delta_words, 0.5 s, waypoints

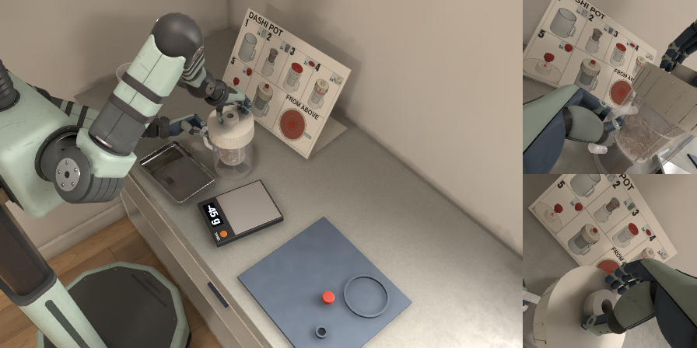R -79 923 942, 0 100 1, 72 0 70, 56, tips 14 4 104, 18 72 105, 3 73 105, -11 73 102. L -154 1027 966, 83 17 -53, -53 0 -85, 0, tips 13 -38 103, 18 -41 105, 5 -38 101, -10 -44 100. Base. Camera 1130, 0 78 62, 100 0 0

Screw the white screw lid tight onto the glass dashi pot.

R right 0 ccw 5 close 3t497501500i500497500m500497500r500498500 L left 1 away 1 tipaway 0t508465476i496532477m499506496r500504497 B500500500
